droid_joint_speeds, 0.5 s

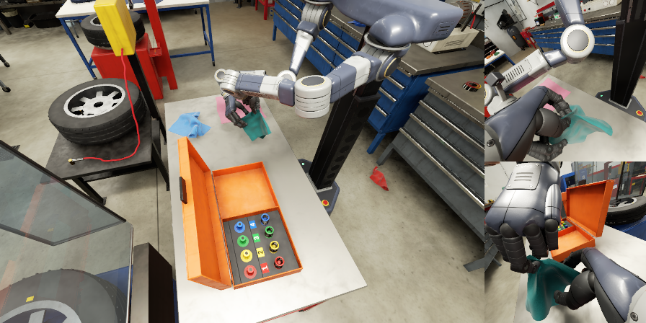R joints -35 46 70 65 12 -115 -47, 450 -11 140, -62 48 -62, 61 79 0, 44, tips 15 17 124, 24 76 125, 6 76 125, -10 40 66, -21 40 59. L joints 18 87 -103 69 -47 78 108, 416 15 207, -23 12 -97, 47 88 -1, 0, tips 13 -43 123, 23 -57 125, 7 -58 125, -10 -43 56, -22 -42 51. Torso joints 681. Base. Camera 670 765 817, -16 -62 -77, -97 26 -1

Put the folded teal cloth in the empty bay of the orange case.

[-0.04, -0.02, 0.02, 0.01, 0.01, 0.03, 0.00, 0.54, 0.000, 0.000, 0.000, 0.000, 0.000, 0.000, 0.000, 0.000, 0.000, 0.000, 0.000, 0.000, 0.001, -0.002, 0.001, 0.00, 0.00, 0.00, 0.00, 0.00, 0.00, 0.00, 1.00, 0.000, 0.000, 0.000, 0.000, 0.000, 0.000, 0.000, 0.000, 0.000, 0.000, 0.000, 0.000, 0.000, 0.000, 0.000, 0.000, 0.000, 0.000, 0.000]
